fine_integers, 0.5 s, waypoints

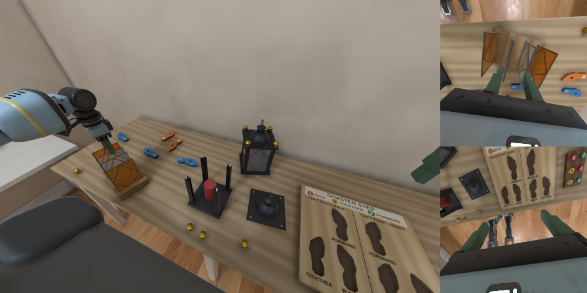R 437 -268 405, 0 0 -100, 0 -100 0, 110. L 414 628 194, -1 0 -100, 29 96 0, 42. Base. Head 23 40. Camera 171 33 592, 70 30 -65, 39 -92 0
43738,-26755,40495,-31408,22,10,11000,41374,62788,19429,-4524,-30977,49,4167,0,0,0,4001,7045

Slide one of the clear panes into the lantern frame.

43757,-26778,40482,-31411,22,17,11000,40884,65920,19494,-4866,-30876,-53,4167,1,1,0,3997,7042
